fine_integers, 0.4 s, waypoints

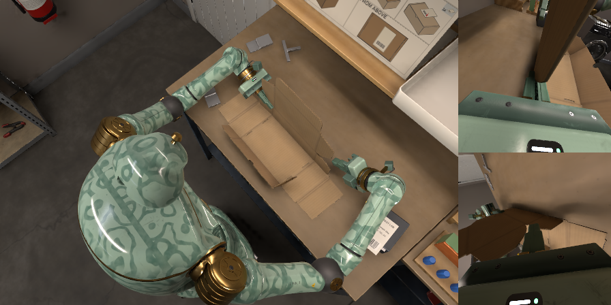R 563 -181 97, 0 78 -62, -2 -62 -78, 0. L 557 126 73, 1 -92 -38, -100 -1 1, 3. Base. Camera 159 -331 1225, 14 34 -93, 77 -63 -12
56288,-18107,9731,-22403,192,142,0,55691,12607,7348,15070,-14728,9927,255,0,0,0

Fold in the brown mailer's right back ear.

56970,-17052,6191,-22573,270,-34,7,55645,12551,7159,15089,-14829,9966,24,5,15,-1
